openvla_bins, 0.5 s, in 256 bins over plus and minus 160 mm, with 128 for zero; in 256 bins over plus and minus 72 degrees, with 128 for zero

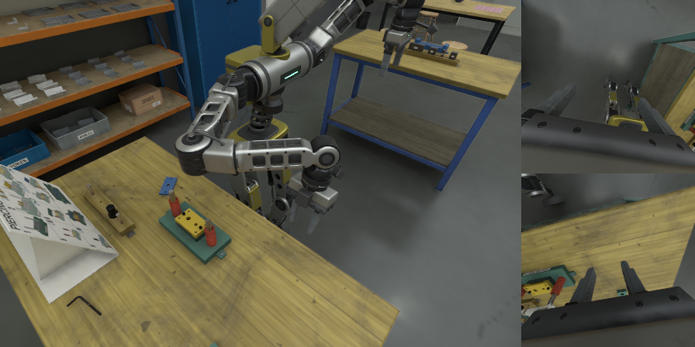R 107 127 749, -16 84 52, 75 45 -48, 46. L 441 -363 989, -1 74 67, -64 51 -58, 110. Base. Camera 776, 1 -74 -67

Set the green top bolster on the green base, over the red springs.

127 128 128 128 128 128 106 128 128 128 128 128 128 255 175 128 128
